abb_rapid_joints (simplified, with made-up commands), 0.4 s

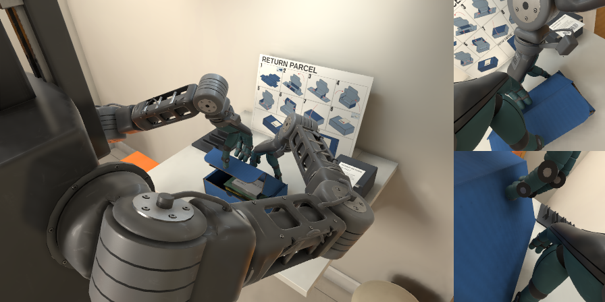R joints 60 17 -72 64 88 -59 -50, 586 16 876, 0 0 -100, 8 100 0, 94, tips 15 -8 124, 21 101 126, 4 101 126, -12 102 122. L joints 50 23 -58 111 38 -104 62, 470 33 988, -27 1 -96, -96 3 27, 58, tips 15 -11 124, 21 -83 126, 4 -83 125, -13 -83 122. Torso joints 392. Base. Camera -43 -448 1525, 58 57 -58, 66 -74 -8
T_ROB_R: MoveAbsJ [60.2,16.6,-71.7,64.2,88.0,-58.6,-50.0], v10, fine, tool0;
T_ROB_R: g_MoveTo 93.8;
T_ROB_R: Set_thumb [14.7,-7.9,124.2];
T_ROB_R: Set_index [21.4,100.7,125.5];
T_ROB_R: Set_middle [3.8,101.0,125.5];
T_ROB_R: Set_ring [-12.3,101.6,121.6];
T_ROB_L: MoveAbsJ [50.1,23.1,-57.9,110.9,37.7,-104.2,62.4], v10, fine, tool0;
T_ROB_L: g_MoveTo 57.6;
T_ROB_L: Set_thumb [14.9,-10.7,124.2];
T_ROB_L: Set_index [21.0,-83.2,125.5];
T_ROB_L: Set_middle [4.3,-83.3,125.3];
T_ROB_L: Set_ring [-12.7,-82.8,121.8];
Set_torso [392.3];
Set_base [0.0,0.0,0.0];

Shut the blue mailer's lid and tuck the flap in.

T_ROB_R: MoveAbsJ [60.2,16.6,-71.7,64.2,88.0,-58.6,-49.9], v10, fine, tool0;
T_ROB_R: g_MoveTo 93.7;
T_ROB_R: Set_thumb [14.8,-7.7,124.2];
T_ROB_R: Set_index [21.3,100.7,125.6];
T_ROB_R: Set_middle [3.9,101.4,125.5];
T_ROB_R: Set_ring [-12.2,102.0,121.6];
T_ROB_L: MoveAbsJ [46.6,28.7,-64.9,121.3,18.6,-96.9,68.6], v150, fine, tool0;
T_ROB_L: g_MoveTo 42.5;
T_ROB_L: Set_thumb [15.1,-21.5,124.3];
T_ROB_L: Set_index [21.1,-76.0,125.5];
T_ROB_L: Set_middle [4.4,-80.0,125.3];
T_ROB_L: Set_ring [-12.6,-75.3,121.8];
